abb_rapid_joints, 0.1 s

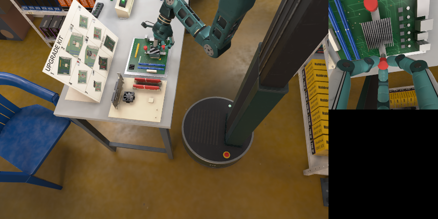R joints 39 2 107 43 -104 101, 371 -140 78, 4 0 -100, -62 -78 -2, 14, tips 0 -16 152, 14 8 152, -12 7 152. Torso joints 823. Base. Camera 158 593 968, 15 -39 -91, -98 -18 -9
MoveAbsJ [39.4,2.3,107.4,43.0,-103.9,101.3], vmax, fine, tool0;
g_MoveTo 14.2;
Set_thumb [0.0,-16.4,151.6];
Set_index [13.7,7.9,151.6];
Set_middle [-12.1,7.0,151.6];
Set_torso [822.9];
Set_base [0.0,0.0,0.0];

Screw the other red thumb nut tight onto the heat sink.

MoveAbsJ [39.3,2.4,107.0,42.9,-103.6,101.1], vmax, fine, tool0;
g_MoveTo 0.4;
Set_thumb [0.0,-3.8,145.7];
Set_index [-1.3,-2.1,142.6];
Set_middle [1.9,-3.0,143.4];
